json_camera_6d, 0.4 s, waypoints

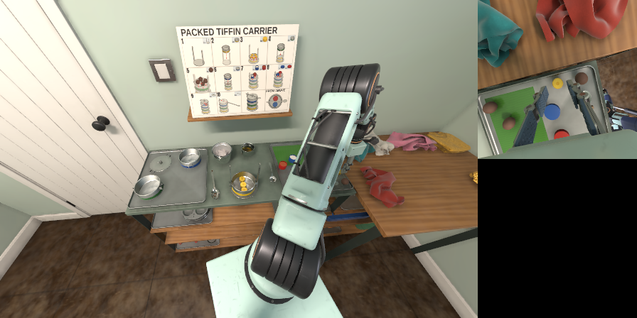R 519 32 806, 20 64 74, 10 74 -67, 48. Base. Head -20 48. Camera 688, 0 -67 -74
{"arm": {"position": [0.519, 0.032, 0.806], "rotation": [0.974, -0.209, -0.088, 0.098, 0.737, -0.668], "gripper": 0.048}, "base": [0.000, 0.000, 0.000], "head": [-0.349, 0.839]}

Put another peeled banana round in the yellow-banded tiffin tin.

{"arm": {"position": [0.520, 0.061, 0.834], "rotation": [0.974, -0.210, -0.088, 0.099, 0.738, -0.668], "gripper": 0.048}, "base": [0.000, 0.000, 0.000], "head": [-0.349, 0.838]}
